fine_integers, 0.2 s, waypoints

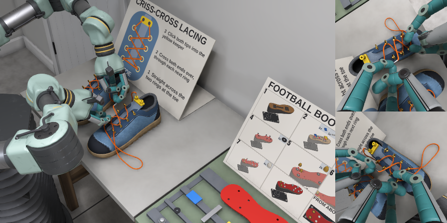R 468 26 121, 63 30 -71, -52 -53 -68, 18, tips 0 24 115, 12 6 147, -12 7 146. L 507 83 125, 14 -41 -90, -83 -54 12, 10, tips 0 -27 99, 5 1 142, -6 2 142. Base. Camera 533 -887 1000, 10 71 -70, 99 -14 0
46764,2624,12109,-22382,10442,-6459,1786,0,2405,11502,1156,625,14665,-1178,681,14646,50687,8257,12511,24697,-13022,4659,968,0,-2740,9926,519,140,14219,-553,154,14235,0,0,0

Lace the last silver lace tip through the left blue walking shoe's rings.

46943,2617,12284,-22337,10289,-6193,1861,0,2412,11496,1183,652,14680,-1195,677,14643,51109,7650,13378,24412,-12534,3606,1489,0,-2759,10039,-881,40,13519,1147,-46,13436,-5,6,-2
